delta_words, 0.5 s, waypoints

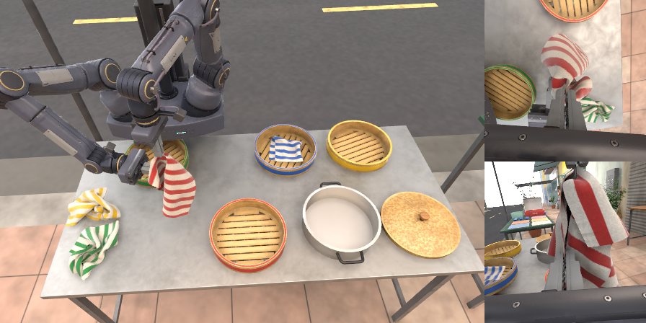R -269 778 638, 98 0 -22, -22 0 -98, 2. L -249 659 610, 0 100 0, -22 0 -98, 2. Base. Camera 1796, -2 76 65, 100 2 0

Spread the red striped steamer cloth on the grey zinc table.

R left 40 up 32 near 9 tipaway 1 ccw 1 tipleft 10 close 1 L right 0 tipaway 0 close 2 B500500500
